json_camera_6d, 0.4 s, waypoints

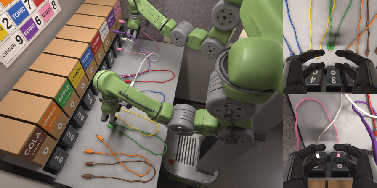R -49 -365 1129, -7 52 85, -27 81 -52, 17, tips 18 -16 129, 18 16 129, -18 16 129, -18 -16 129. L -131 94 818, -6 54 84, -27 80 -53, 24, tips 18 20 131, 18 -20 131, -18 -20 131, -18 20 131. Base. Camera 1721, -4 -56 -83
{"right": {"position": [-0.049, -0.365, 1.129], "rotation": [0.960, 0.266, -0.084, -0.270, 0.813, -0.516], "gripper": 0.017, "thumb": [0.018, -0.016, 0.129], "index": [0.018, 0.016, 0.129], "middle": [-0.018, 0.016, 0.129], "ring": [-0.018, -0.016, 0.129]}, "left": {"position": [-0.131, 0.094, 0.818], "rotation": [0.960, 0.261, -0.102, -0.275, 0.803, -0.528], "gripper": 0.024, "thumb": [0.018, 0.020, 0.131], "index": [0.018, -0.020, 0.131], "middle": [-0.018, -0.020, 0.131], "ring": [-0.018, 0.020, 0.131]}, "base": [0.000, 0.000, 0.000]}

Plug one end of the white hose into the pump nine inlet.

{"right": {"position": [-0.044, -0.402, 1.044], "rotation": [0.974, 0.224, 0.002, -0.190, 0.831, -0.523], "gripper": 0.019, "thumb": [0.018, -0.018, 0.131], "index": [0.018, 0.018, 0.131], "middle": [-0.018, 0.018, 0.131], "ring": [-0.018, -0.017, 0.131]}, "left": {"position": [-0.131, 0.094, 0.818], "rotation": [0.960, 0.262, -0.101, -0.275, 0.804, -0.528], "gripper": 0.024, "thumb": [0.018, 0.021, 0.131], "index": [0.018, -0.019, 0.130], "middle": [-0.018, -0.019, 0.130], "ring": [-0.018, 0.020, 0.130]}, "base": [0.000, 0.000, 0.000]}
